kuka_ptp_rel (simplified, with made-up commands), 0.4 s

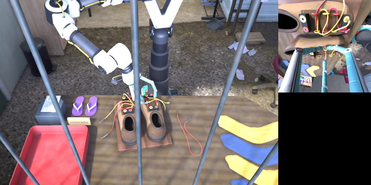R joints 99 63 -114 105 -78 55 65, 488 -184 930, 9 34 -93, -88 47 9, 44, tips 0 -15 200, 13 7 199, -48 27 200. Torso joints 398. Base. Camera 1298 -304 1835, -69 8 -72, 14 99 -2

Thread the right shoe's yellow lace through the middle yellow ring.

PTP_REL {A1 -1.40, A2 0.66, A3 0.36, A4 -0.62, A5 1.66, A6 -1.17, A7 -3.25}
GRIP(47.8)
SET_middle({middle_x -1.0, middle_y 0.6, middle_z -0.2})
